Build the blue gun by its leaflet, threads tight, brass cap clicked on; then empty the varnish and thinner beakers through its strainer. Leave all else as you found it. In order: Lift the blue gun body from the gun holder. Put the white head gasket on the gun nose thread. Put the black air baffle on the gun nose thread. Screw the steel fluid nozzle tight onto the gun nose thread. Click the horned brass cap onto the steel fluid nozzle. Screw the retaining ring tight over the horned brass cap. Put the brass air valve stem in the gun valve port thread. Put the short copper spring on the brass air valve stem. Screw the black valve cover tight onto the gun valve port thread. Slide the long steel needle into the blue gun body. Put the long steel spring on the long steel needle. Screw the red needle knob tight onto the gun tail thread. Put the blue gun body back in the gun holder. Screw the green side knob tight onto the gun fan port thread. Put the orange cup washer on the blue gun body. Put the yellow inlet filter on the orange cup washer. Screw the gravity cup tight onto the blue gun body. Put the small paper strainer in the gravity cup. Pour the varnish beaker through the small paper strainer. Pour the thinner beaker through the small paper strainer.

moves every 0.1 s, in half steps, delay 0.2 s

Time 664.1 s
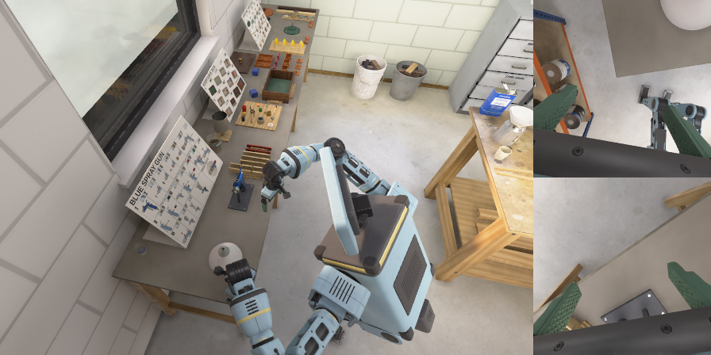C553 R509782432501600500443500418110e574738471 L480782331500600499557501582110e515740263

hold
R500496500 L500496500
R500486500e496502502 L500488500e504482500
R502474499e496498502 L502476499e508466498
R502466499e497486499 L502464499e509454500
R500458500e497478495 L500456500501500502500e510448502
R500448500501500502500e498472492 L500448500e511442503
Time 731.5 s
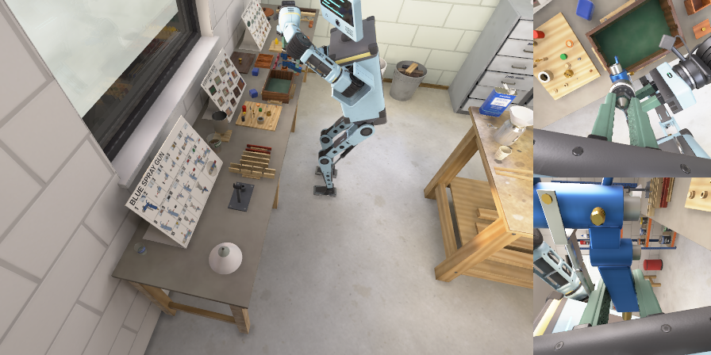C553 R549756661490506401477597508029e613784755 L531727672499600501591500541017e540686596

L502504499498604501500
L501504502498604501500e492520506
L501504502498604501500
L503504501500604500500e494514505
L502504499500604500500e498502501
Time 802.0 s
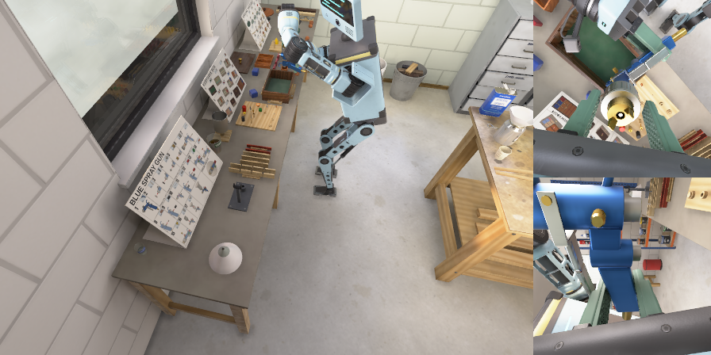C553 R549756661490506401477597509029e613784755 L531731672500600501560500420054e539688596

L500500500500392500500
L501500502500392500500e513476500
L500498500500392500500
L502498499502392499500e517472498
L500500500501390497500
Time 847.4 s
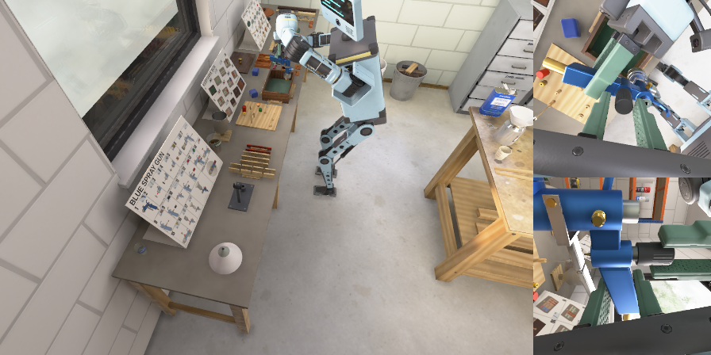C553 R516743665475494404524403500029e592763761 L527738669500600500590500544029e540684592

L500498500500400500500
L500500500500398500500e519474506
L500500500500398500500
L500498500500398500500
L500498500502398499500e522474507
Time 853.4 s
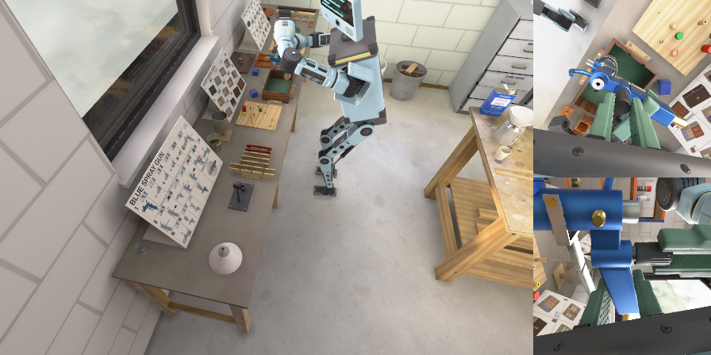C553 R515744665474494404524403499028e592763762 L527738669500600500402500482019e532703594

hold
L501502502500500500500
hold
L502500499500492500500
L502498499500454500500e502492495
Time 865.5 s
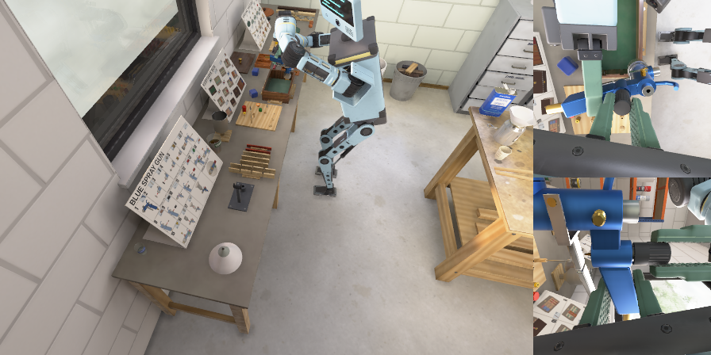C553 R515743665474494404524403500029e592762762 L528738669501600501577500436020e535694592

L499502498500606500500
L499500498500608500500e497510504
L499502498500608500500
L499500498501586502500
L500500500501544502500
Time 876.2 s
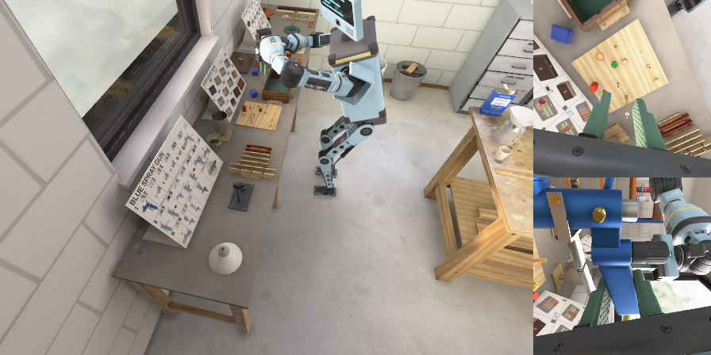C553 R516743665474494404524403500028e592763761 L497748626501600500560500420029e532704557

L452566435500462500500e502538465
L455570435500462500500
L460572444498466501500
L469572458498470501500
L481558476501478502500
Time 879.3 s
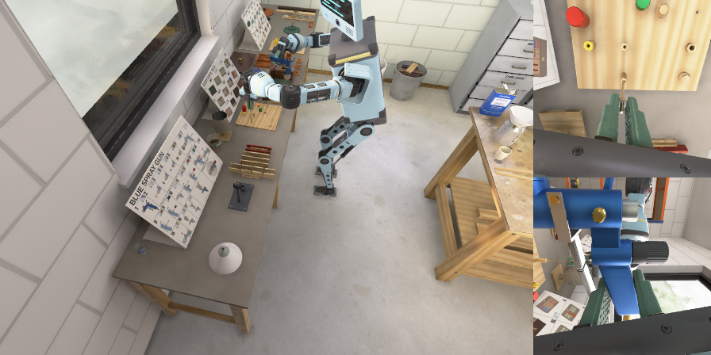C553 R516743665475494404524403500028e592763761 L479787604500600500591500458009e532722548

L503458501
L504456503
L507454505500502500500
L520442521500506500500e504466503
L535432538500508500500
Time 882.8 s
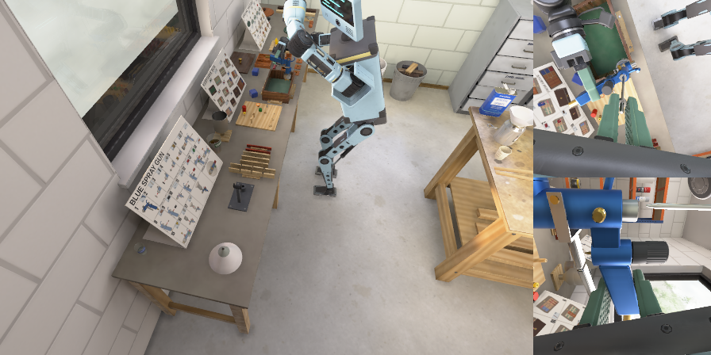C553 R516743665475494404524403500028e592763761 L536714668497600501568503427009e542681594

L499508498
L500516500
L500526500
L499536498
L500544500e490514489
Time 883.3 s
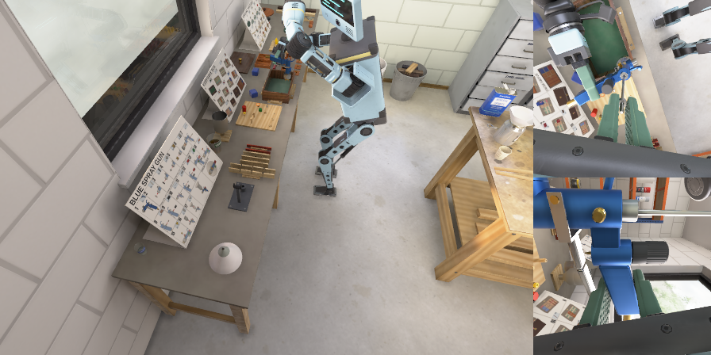C553 R516743665475494404524403500028e592763761 L536717668497600501568503427009e541683593

L500546500
L500546500
L500546500
L499548498
L499548498
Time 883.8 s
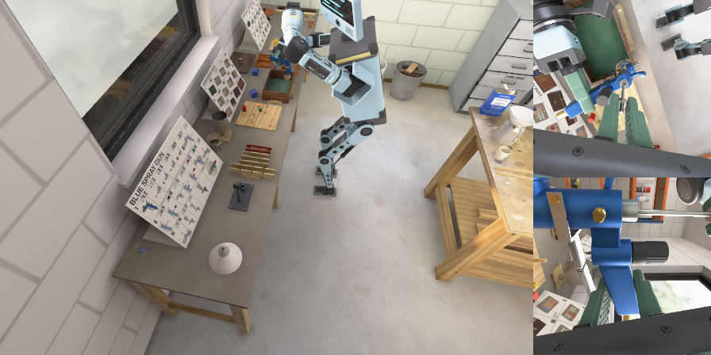C553 R516743665474494404524403500028e592763761 L536730668497600501568503427009e538688591

L498546501
L498542501e495510498
L497534499e495508496
L499520498
L499508498499500503500
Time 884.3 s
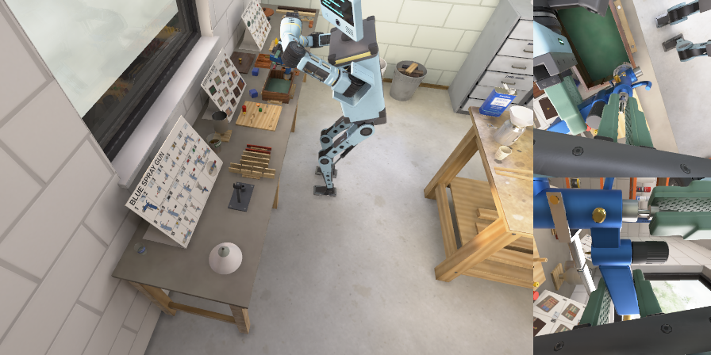C553 R515743665474494404524403500028e592762761 L536742668498600501568502426009e535692590

hold
hold
L498500501500500500510
hold
hold
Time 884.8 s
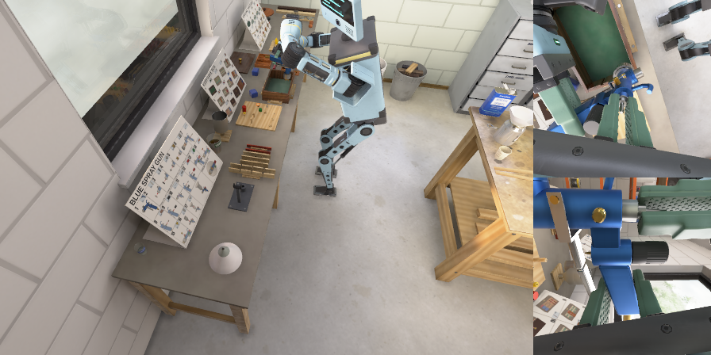C553 R515743665474494404524403500028e592763761 L536742668497600501568503426009e535693590

L499500498
hold
hold
L500496500
L503476501
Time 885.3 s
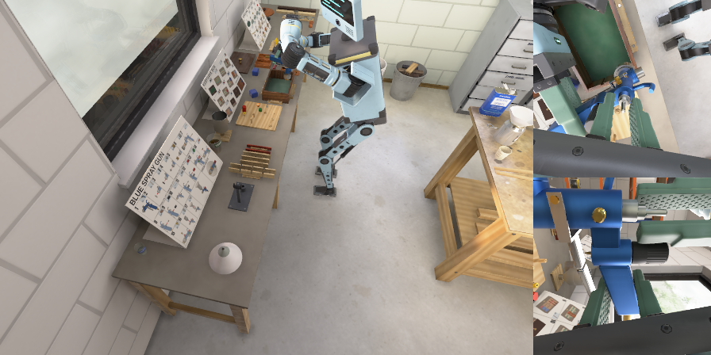C553 R516743665475494403524403500028e592763761 L536743668497600501568503426019e535693590

L504454498
L501444493500496500500
L496444484500490500500
L482454457500484500500
L468466429502478499500e500482435
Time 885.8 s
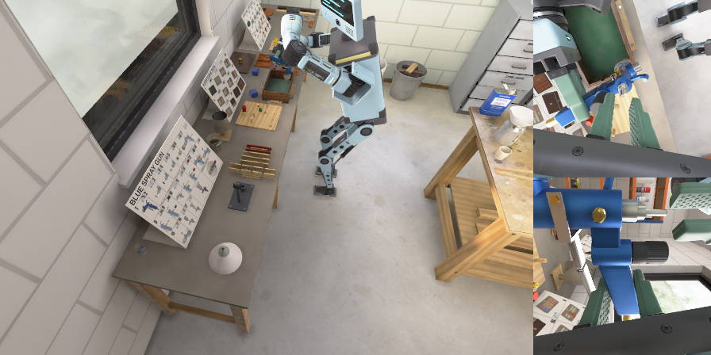C553 R516743665475494404524403500028e592763761 L536732666497600501570503429019e537688589

L458488411501476497500e496494419
L456508408501474497500e493510413
L459538417499474498500e490528420
L465564428499472498500e490536429
L472586442499472498500e492540437
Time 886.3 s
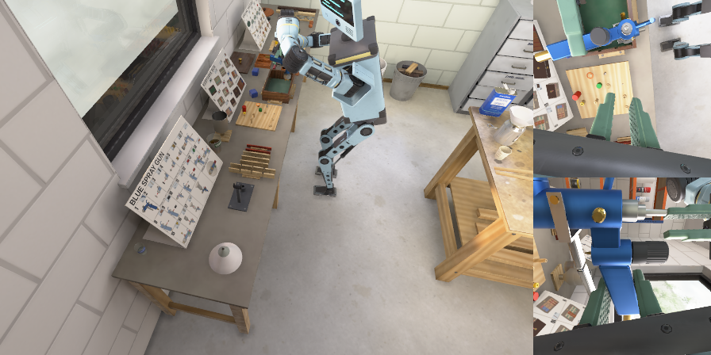C553 R516743665475494403524403500028e592763761 L525731644498600501584503447019e535689568

L477594456500474500500
L482600466500474500500
L485602472500472500500
L487606475500474500500e492546477
L489606479500474500500e493544483
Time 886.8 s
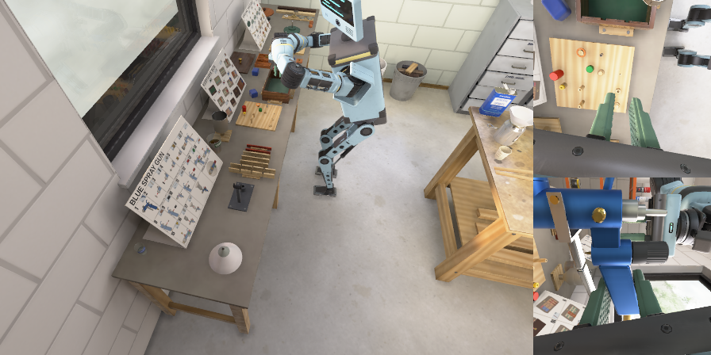C553 R516743665475494404524403500028e592763761 L519757632498600501595502470019e533702556

L490606480499472498500e493550486
L490606480499472498500e494552488
L491608482500474500500e494554489
L492602484501474502500e496550493
L495592487500478500500e497544499
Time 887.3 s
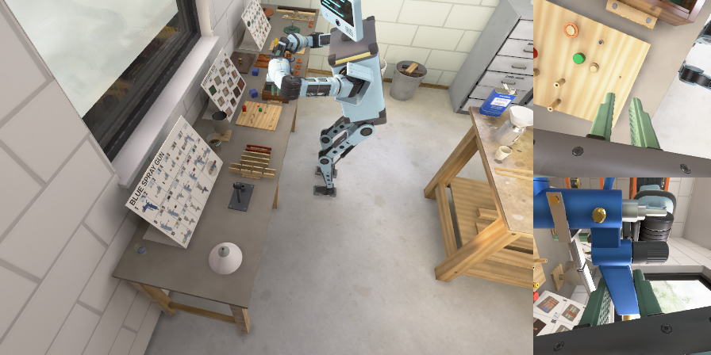C553 R516743665475494404524403500028e592763761 L517786627499600500600501495019e531716552

L495576491500482500500
L497556495500488500500
L499536498
L500514500
hold
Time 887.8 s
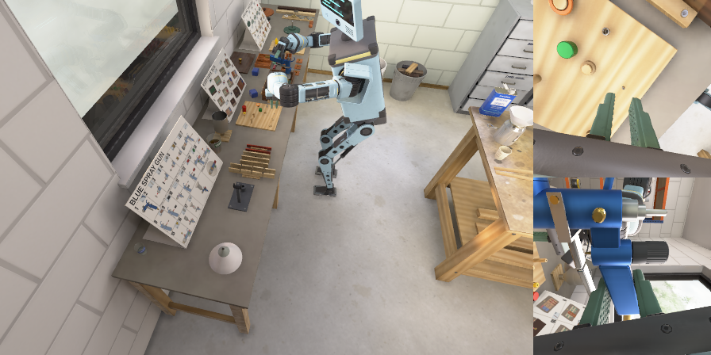C553 R516743665474494404524403500028e592763761 L516804625500600500600500509019e530725553

hold
L500500500
L497498504
L487488523500494500500
L473476543500488500500
L460472561500484500500
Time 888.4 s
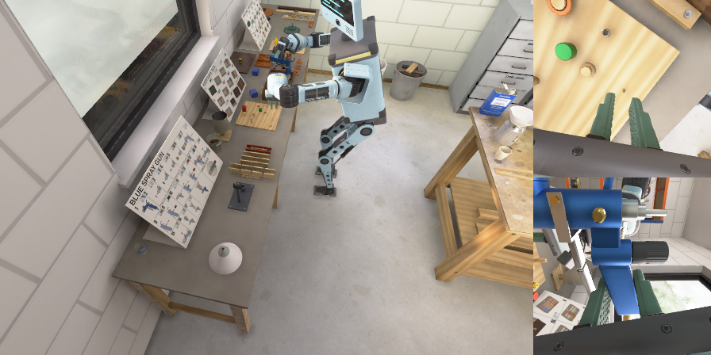C553 R516743665475494404524403500028e592763761 L514803628500600500599500512019e530725554

L455476569500482500500
L463494555500484500500e492500563
L476514537501488502500e495506543
L486526516501494502500e498514522
L496528505e500516509
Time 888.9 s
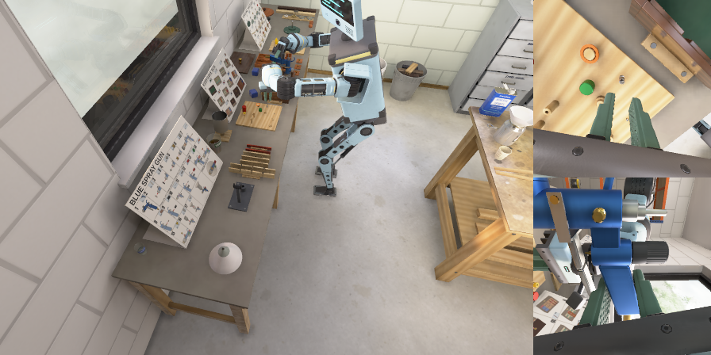C553 R516743665475494404524403500028e592763761 L505801642500600500597500525019e527725570

hold
L500504500
hold
hold
L503514501
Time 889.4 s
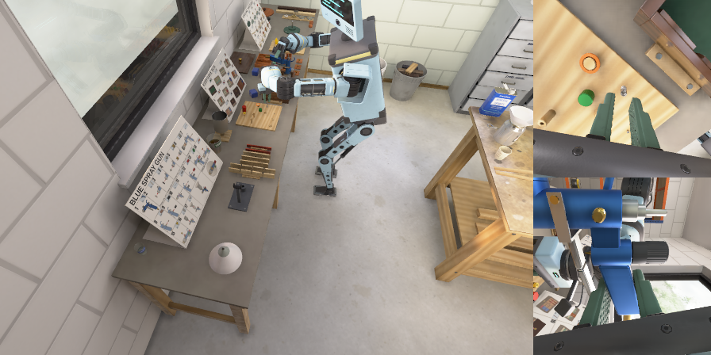C553 R516743665474494404524403500028e592763761 L504805642500600500597500526019e527728571

L503526501
L503532501
L502530499
L502528499
L500524500
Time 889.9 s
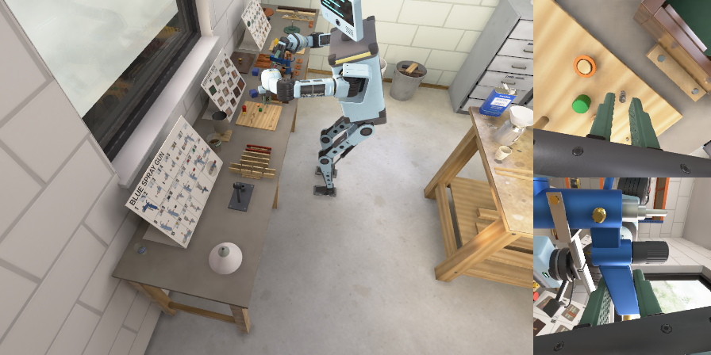C553 R516743665475494404524403500028e592763761 L505811642500600500597500526019e527731572

L500514500
hold
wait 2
L500498500500498500496
hold
L500500500500500500496
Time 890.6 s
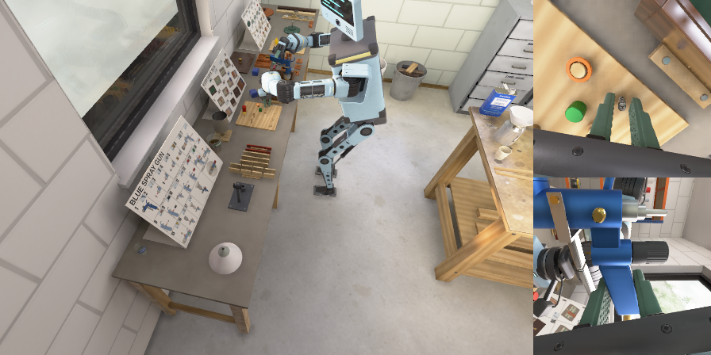C553 R516743665475494404524403500028e592763761 L505815642500600500597500526019e528733573

L500500500500500500496
hold
L500500500500500500497
hold
L500500500500500500497
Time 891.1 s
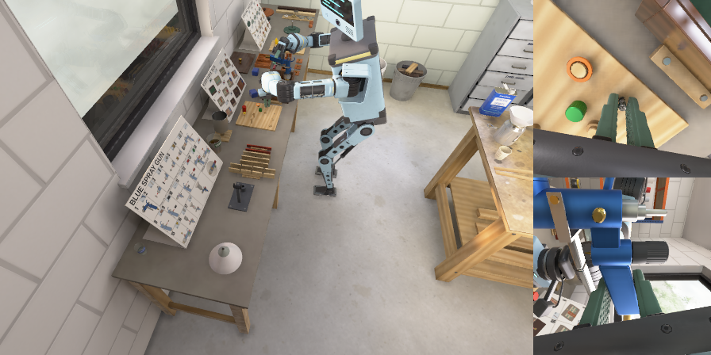C553 R516743665475494404524403500028e592763761 L505814642500600500596500526008e528733573

hold
hold
L502490499
L502472499500502500500
L503450501500504500500e497466495
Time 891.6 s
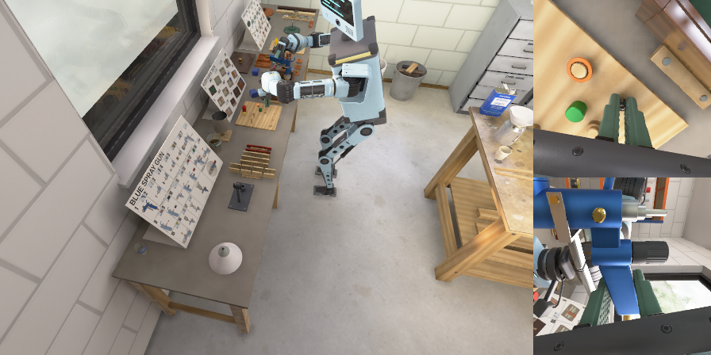C553 R516743665475494404524403500028e592763761 L505814642500600500596500526008e528733573

L505428504500508500500
L508410507500512500500
L512398510500516500500
L514394509500516500500e503444496
L514392511499516498500e505440502
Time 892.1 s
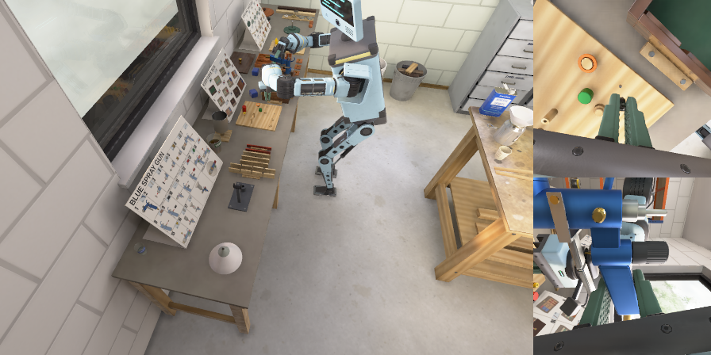C553 R516743665475494403524403500028e592763761 L506796643499600501598501519008e527722570

L513392511499516498500e507440505
L514392513500516500500
L515394512500516500500
L515392512500516500500
L518392513499516498500e512446519
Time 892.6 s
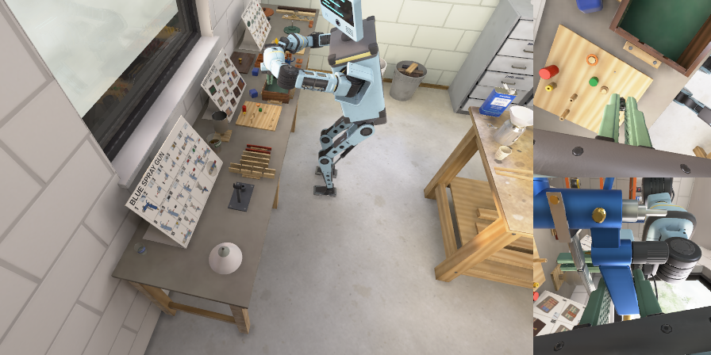C553 R516743665475494403524403500028e592763761 L509767646499600500600501504008e529707571

L521394518499516498500e517442525
L525396523500516500500
L532400526500516500500
L540408533500516500500
L550424544498516501500
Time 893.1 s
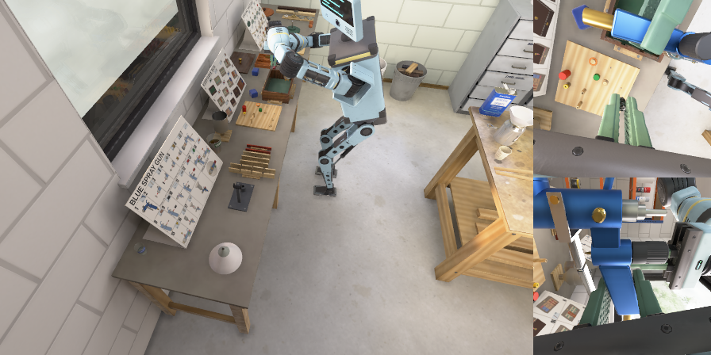C553 R516743665475494404524403500028e592763762 L515738651500600500599500489008e534693578

L563448555498516501500e523464553
L574478565500514500500e520476560
L568510562500514500500e512494550
L554536548499512498500
L534542530500510500500
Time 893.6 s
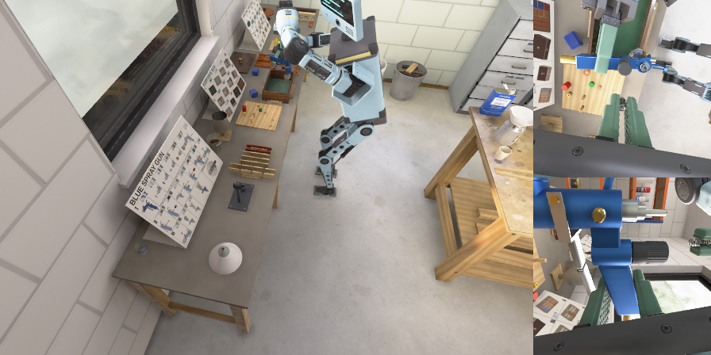C553 R516743665475494404524403500028e592763761 L532724667499600499596501473008e539686592

L515538512
L504524503
hold
hold
hold
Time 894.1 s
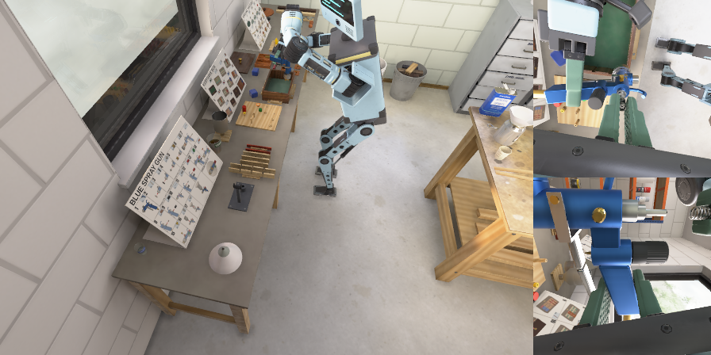C553 R516743665475494404524403500028e592763761 L537732671499600499595500469008e538689595

L500500500
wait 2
L499504494
L498506488499500498500
L497508486
L499508489
L499504494
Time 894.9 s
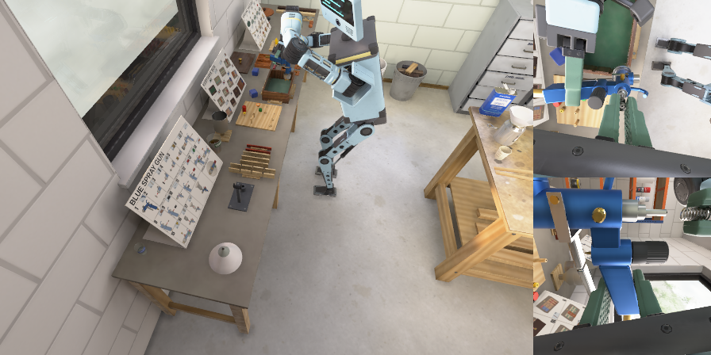C553 R516743665475494404524403500028e592763761 L537733669500600499595500469008e537690593

hold
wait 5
L502502499
hold
L500504500
L500506500
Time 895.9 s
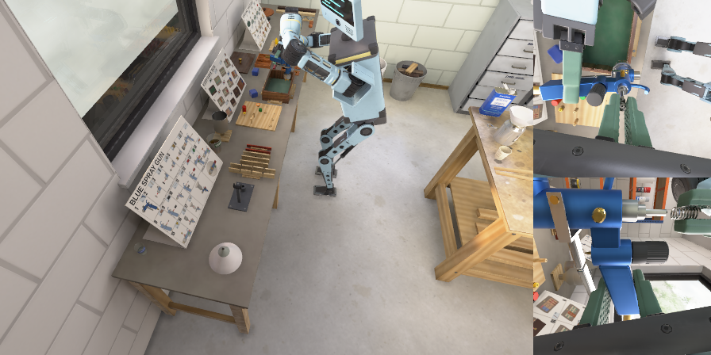C553 R516743665475494404524403500028e592763761 L536734668500600499595500469008e536690592

L500512500
L500516500
L500518500
L500518500e499502498
L500512500
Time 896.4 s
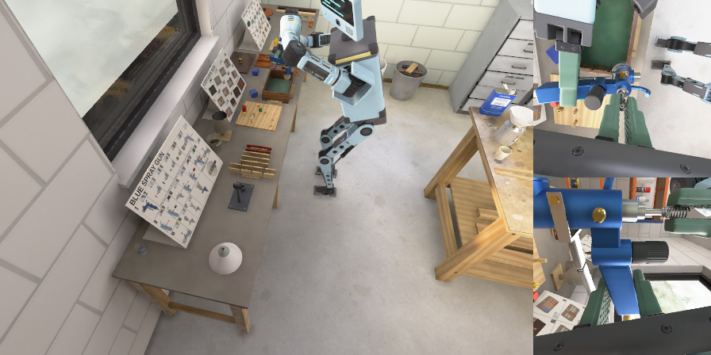C553 R516743665475494404524403500028e592763761 L536737668500600499595500469008e536692592

hold
hold
hold
L502500499500500500529
hold
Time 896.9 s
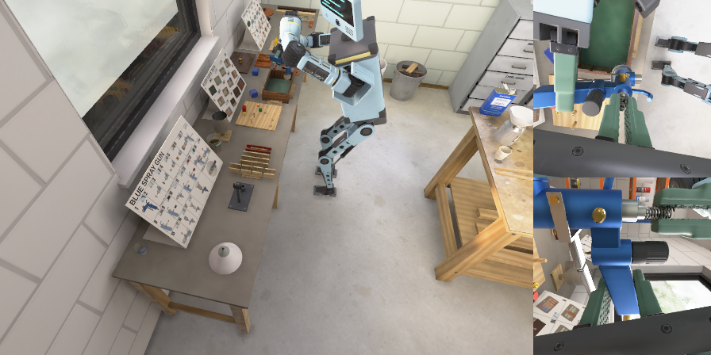C553 R516743665475494404524403500028e592763761 L536739668500600499595500469008e536692592

L500500500
hold
L497496499
L497476499
L493452499501496502500
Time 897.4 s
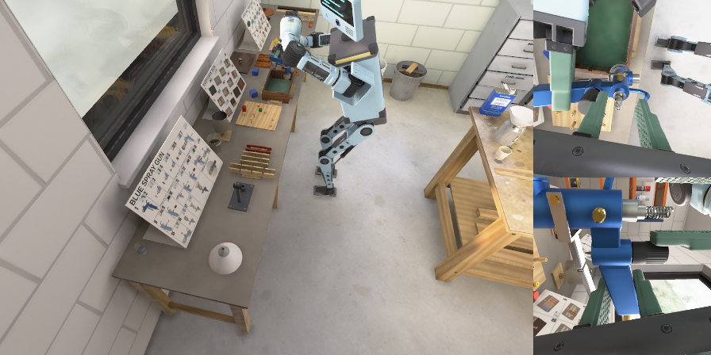C553 R515743665474494404524403500028e592763761 L537739668501600499595499468036e536692591

L477440491501486502500
L455446478501476502500
L431472464501470502500
L415500454501468502500e493500465
L411530454500466500500
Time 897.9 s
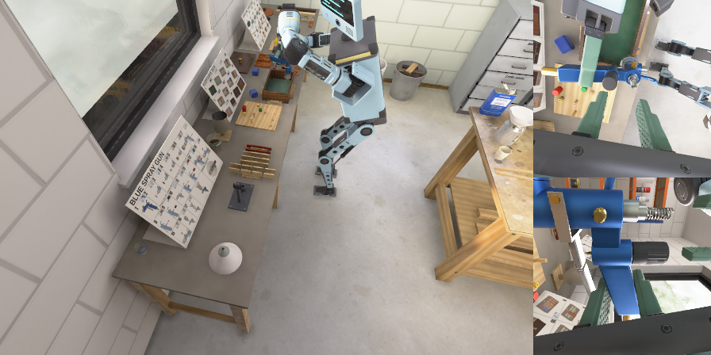C553 R516743665475494404524403500028e592763761 L528728664500600499599500484037e537688589

L417550458500464500500
L422566459499464503500
L426570462499464503500
L430574464501466502500
L431578464501466502500e486534482
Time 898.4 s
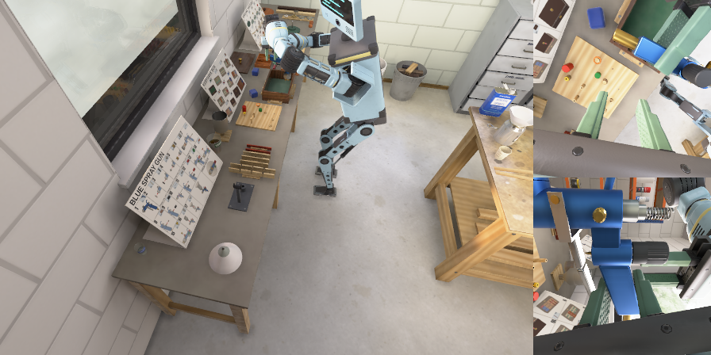C553 R516743665475494404524403500028e592763761 L503744651500600499598500521037e532696580

L434580464501464502500
L435580466501464502500
L436580468500464500500
L436582468500466500500
L439584469501466502500
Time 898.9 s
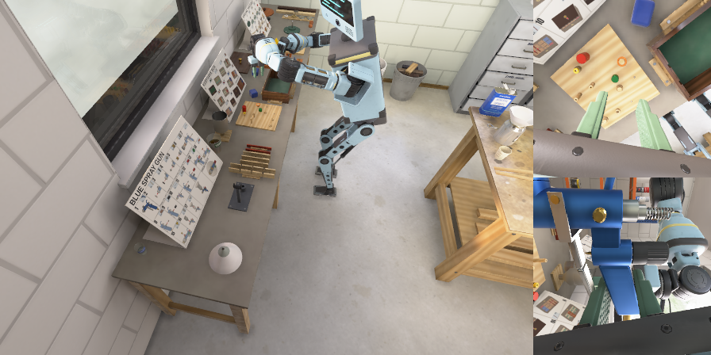C553 R516743665474494404524403500028e592763762 L487764642500600499587500549037e529707578

L440584468501464502500e494546510
L443586469501464502500e496546518
L445586472501466502500e500552522
L458580479501470502500e500550527
L470570486501476502500
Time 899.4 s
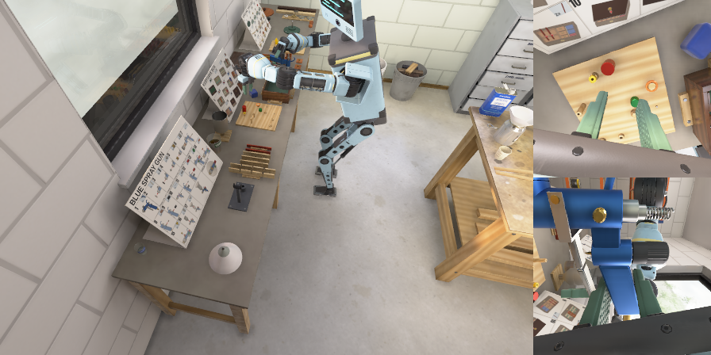C553 R516743665474494404524403500028e592763761 L470790633500600500564500577037e527721582

L484550495501486502500
L497536499
L500516500
hold
hold
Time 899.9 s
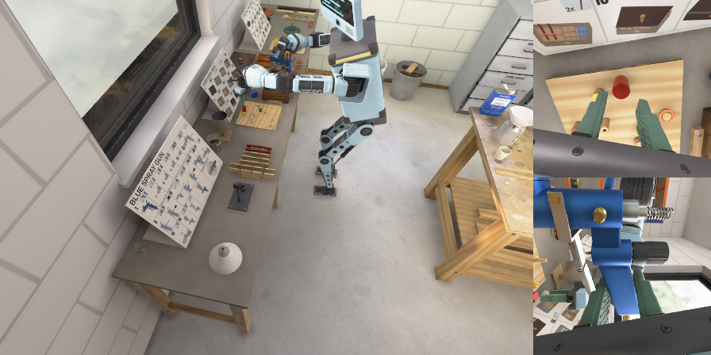C553 R516743665475494404524403500028e592763761 L467800632500600500557500582037e528730586

L500512500
L499526498
L499532498
L500530500
L500528500
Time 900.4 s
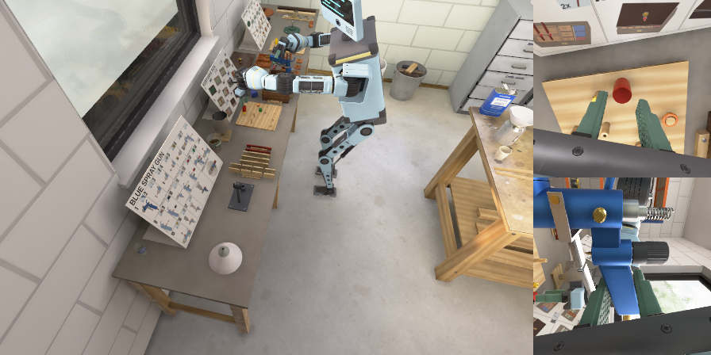C553 R516743665475494404524403500028e592763761 L467805632500600500557500582037e528732587

L500524500
L500514500
hold
hold
hold
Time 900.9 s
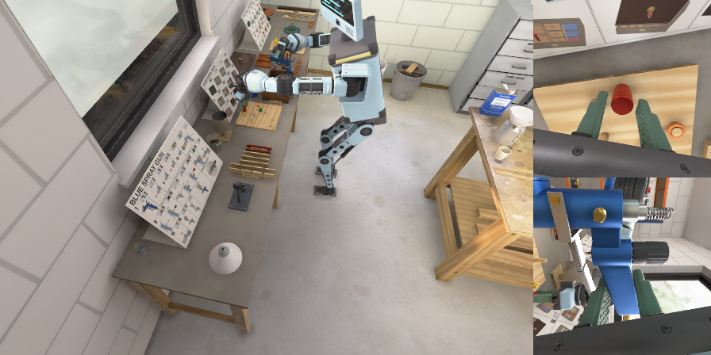C553 R516743665475494404524403500028e592763761 L467810632500600500558500582037e529735589

L500500500500500500463
hold
L500500500
hold
L500490500500498500500
L502472499
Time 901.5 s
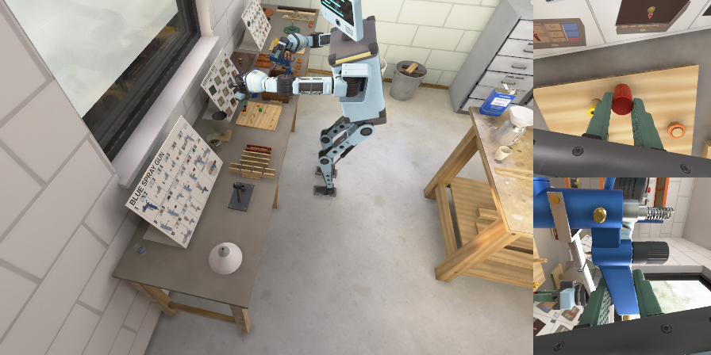C553 R516743665475494404524403500028e592763761 L467810632500600500557500582024e529736589

L508448503500492500500
L519430510500482500500e491448471
L531416516500474500500e491436471
L541408519499470498500
L548404522499468498500
